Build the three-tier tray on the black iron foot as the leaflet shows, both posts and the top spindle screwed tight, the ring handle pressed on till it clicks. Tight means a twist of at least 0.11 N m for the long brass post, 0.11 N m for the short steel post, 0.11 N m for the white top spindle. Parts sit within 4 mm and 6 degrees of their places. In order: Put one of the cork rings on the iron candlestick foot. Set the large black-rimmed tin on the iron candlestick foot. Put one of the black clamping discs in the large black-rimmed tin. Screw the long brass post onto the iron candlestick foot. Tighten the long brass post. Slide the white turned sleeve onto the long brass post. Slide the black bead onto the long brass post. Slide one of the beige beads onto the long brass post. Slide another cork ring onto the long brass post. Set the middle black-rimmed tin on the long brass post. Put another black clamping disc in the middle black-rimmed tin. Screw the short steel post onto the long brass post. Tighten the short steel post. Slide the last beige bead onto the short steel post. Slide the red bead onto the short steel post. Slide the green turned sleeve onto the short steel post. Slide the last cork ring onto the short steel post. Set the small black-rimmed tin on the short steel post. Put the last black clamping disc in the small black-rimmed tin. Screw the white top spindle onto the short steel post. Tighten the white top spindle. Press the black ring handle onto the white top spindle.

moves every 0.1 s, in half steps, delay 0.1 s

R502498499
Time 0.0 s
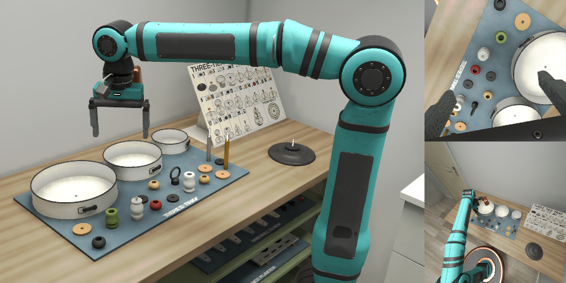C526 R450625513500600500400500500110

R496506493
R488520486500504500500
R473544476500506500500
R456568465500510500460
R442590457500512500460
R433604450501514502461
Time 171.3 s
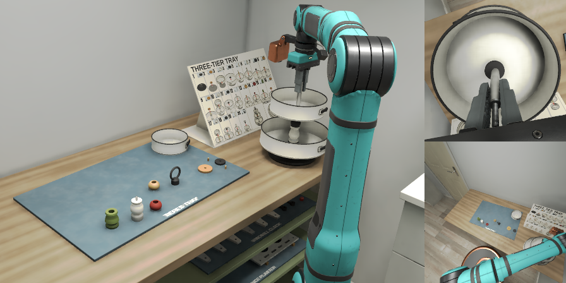C526 R578628618500600500418500443013

R502498499502660499500
R502498499500660500500
R502498499500660500500
R502498499500660500500
R502498499499660498500
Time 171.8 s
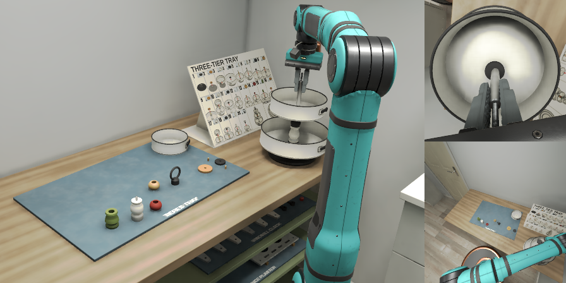C526 R578628618499600500409500542013

R502498499499660498500
R502498499499660498500
R502498499500660500500
R502498499500660500500
R502498499500660500500
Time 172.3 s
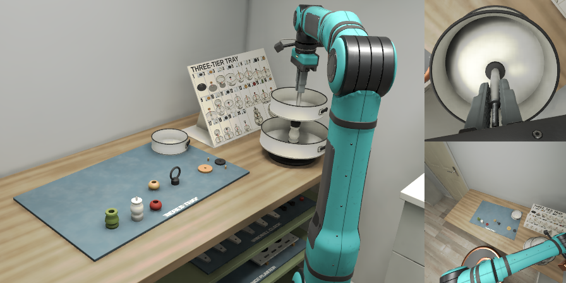C526 R578628618500600500491500600013

R502498499500658500500
R502498499500658500500
R502498499500660500500
R502498499500652500500
R502496499500614500500
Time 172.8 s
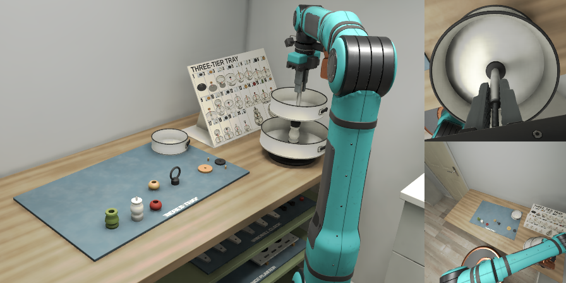C526 R578628618500600500581500558013

R502496499500568500500
hold
hold
hold
hold
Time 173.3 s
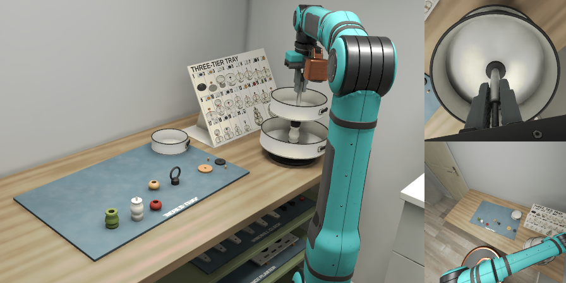C526 R578628618500600500598500522013

R501496497500500500510
hold
R501498497
hold
R499498498500490500500
R499498498500452500500
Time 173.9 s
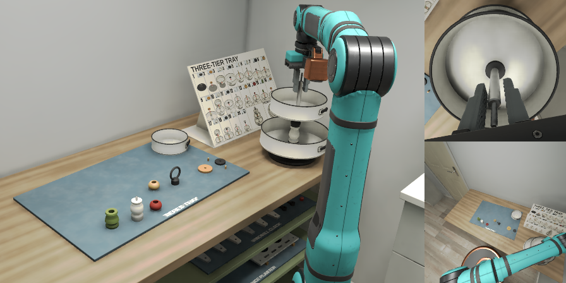C526 R578628618500600500598500521023

R499498498500408500500
R501498497500370500500
R501498497500350500500
R501498497500342500500
R499498498500340500500
